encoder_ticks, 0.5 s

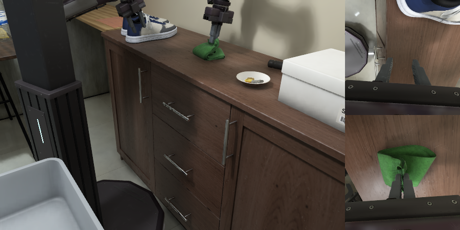R joints 90 32 -113 73 -72 17 70, 520 -204 931, -18 9 -98, 86 -47 -20, 4. L joints -3 11 -29 122 41 -96 60, 433 112 958, 32 -12 -94, 88 -34 34, 40. Torso joints 825. Base. Camera -581 -764 1256, 72 50 -48, 57 -82 0
3070,2411,762,2880,1233,2242,2847,4,2010,2168,1715,3440,2518,957,2728,40,825,0,0,2048

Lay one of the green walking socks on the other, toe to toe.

3035,2350,734,2727,1247,2292,2770,36,2009,2168,1715,3442,2518,958,2728,40,825,0,0,2048
